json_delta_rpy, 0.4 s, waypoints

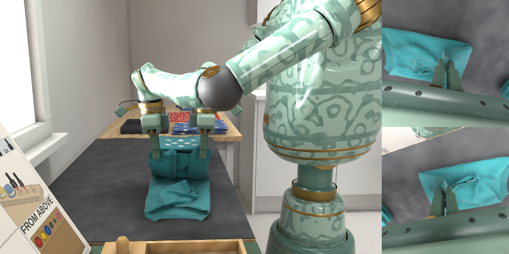R 329 13 912, 6 -5 -100, 5 100 -5, 5. L 460 10 911, -7 -4 -100, -5 -100 4, 7. Base. Camera 403 973 1180, -4 -98 -20, -100 4 -1

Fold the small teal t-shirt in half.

{"right": {"position": {"x": -0.4, "y": -0.5, "z": 0.1}, "grip": 0.00}, "left": {"position": {"x": -0.4, "y": -0.5, "z": 0.2}}, "base": {"forward": 2.7, "left": 66.9, "turn_left": 0.0}}
